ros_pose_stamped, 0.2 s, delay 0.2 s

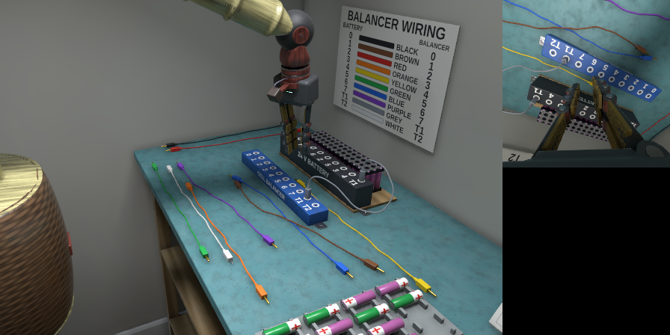R 749 -67 152, 12 7 -99, -46 89 0, 25. Base. Camera 239 -877 576, 38 80 -45, 90 -43 0
pose: {position: {x: 0.7492, y: -0.0672, z: 0.1521}, orientation: {x: -0.239, y: 0.968, z: 0.017, w: 0.069}}
gripper: {position: 0.0245}
base: {forward: 0.0000, left: 0.0000, turn_left: 0.000}

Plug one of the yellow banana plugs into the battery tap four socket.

pose: {position: {x: 0.7645, y: -0.0580, z: 0.1489}, orientation: {x: -0.477, y: 0.874, z: 0.043, w: 0.076}}
